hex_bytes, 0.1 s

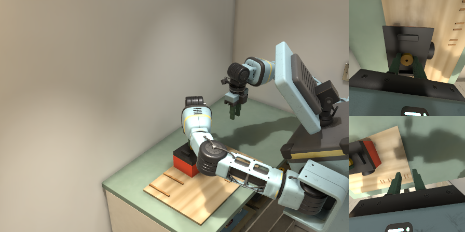R 242 955 1470, -2 100 -1, 68 2 73, 30. L 54 1034 1354, -1 100 0, 57 1 -82, 30. Base. Camera 2031, -2 54 84, 100 3 0

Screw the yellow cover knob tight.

800800800800800800BA08008008008047FCABDFDC800800800
